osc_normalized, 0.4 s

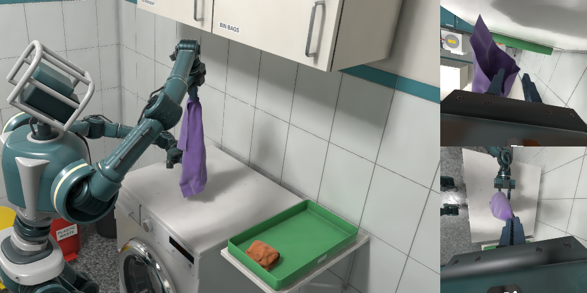R 544 -53 1290, 32 23 -92, 89 26 37, 3. L 599 -14 967, 5 -99 -16, 100 5 1, 38. Base. Camera -374 -1211 1854, 60 66 -46, 76 -65 6

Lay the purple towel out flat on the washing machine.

[0.000, 0.000, 0.000, 0.000, 0.000, 0.000, 0.90, 0.007, -0.116, 0.055, 0.000, 0.001, 0.008, 1.00, 0.000, 0.000, 0.000]
